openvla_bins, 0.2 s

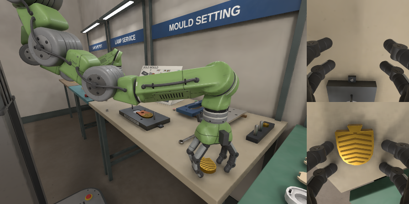R 168 189 427, 4 96 28, 98 -9 16, 65, tips 18 -41 147, 18 40 146, -18 40 146, -18 -40 146. L -239 -70 1045, 4 96 29, 79 -20 58, 70, tips 18 43 147, 18 -43 147, -18 -43 147, -18 43 147. Base. Camera 325, -3 -96 -29

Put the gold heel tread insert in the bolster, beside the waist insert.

128 128 127 128 127 130 124 128 131 128 128 125 128 128 125 128 128 131 128 128 128 128 128 128 128 142 128 128 128 128 128 128 128 128 128 128 128 128 128 128 128
